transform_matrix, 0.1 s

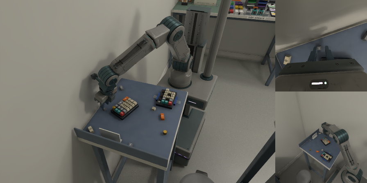R 582 -230 887, -4 -30 -95, -100 9 1, 27. Base. Camera 1063 278 1563, -63 -40 -66, -50 86 -4
matrix: -0.084 -0.996 -0.039 0.582 -0.948 0.091 -0.304 -0.230 0.307 0.011 -0.952 0.887; gripper: 0.027
base: 0.000 0.000 0.000

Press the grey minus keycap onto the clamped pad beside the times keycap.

matrix: -0.089 -0.995 -0.036 0.589 -0.947 0.096 -0.306 -0.237 0.308 0.007 -0.952 0.879
